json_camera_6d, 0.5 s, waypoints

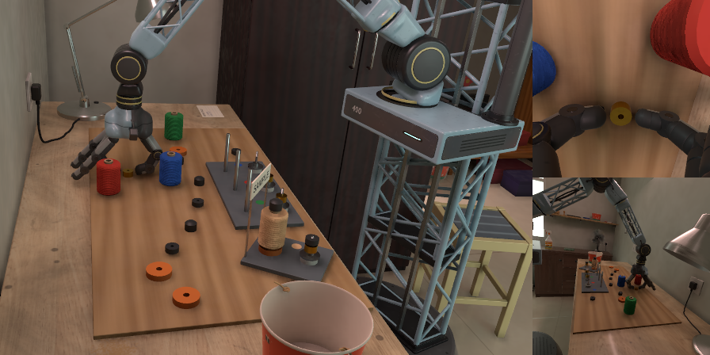R -348 -12 1415, -12 90 41, -95 1 -30, 33, tips 0 -30 158, 30 122 160, 0 27 160, -30 124 157. Camera 623, 11 -91 -41
{"arm": {"position": [-0.348, -0.012, 1.415], "rotation": [0.279, 0.427, -0.860, -0.953, 0.014, -0.302], "gripper": 0.033, "thumb": [0.000, -0.030, 0.158], "index": [0.030, 0.122, 0.160], "middle": [0.000, 0.027, 0.160], "ring": [-0.030, 0.124, 0.157]}}

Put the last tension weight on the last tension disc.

{"arm": {"position": [-0.348, -0.008, 1.418], "rotation": [0.279, 0.427, -0.860, -0.953, 0.013, -0.303], "gripper": 0.016, "thumb": [0.000, -0.021, 0.158], "index": [0.030, 0.125, 0.156], "middle": [0.000, 0.019, 0.160], "ring": [-0.030, 0.125, 0.157]}}
